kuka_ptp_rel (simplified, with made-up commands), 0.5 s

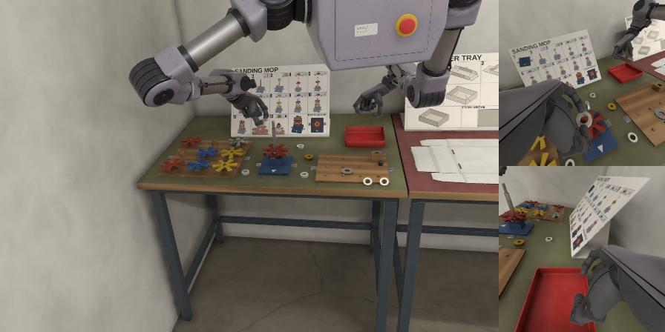R joints 18 2 82 42 -92 -39, 482 -152 866, -34 22 -92, 62 78 -4, 21, tips 15 22 108, 23 71 109, 5 43 74, -11 40 66, -27 37 59. L joints -46 62 140 42 -37 33, 279 266 970, -16 -37 -91, -96 29 5, 12, tips 16 -27 108, 22 -62 110, 5 -45 63, -12 -43 56, -28 -40 51. Torso joints 553. Base. Camera -994 308 1494, 88 2 -47, -4 -99 -10

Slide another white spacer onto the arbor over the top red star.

R: PTP_REL {A1 -0.09, A2 -0.17, A3 0.02, A4 -0.11, A5 0.06, A6 0.00}
R: GRIP(21.0)
L: PTP_REL {A1 23.97, A2 -20.60, A3 -4.82, A4 18.75, A5 -32.51, A6 -28.31}
L: GRIP(0.0)
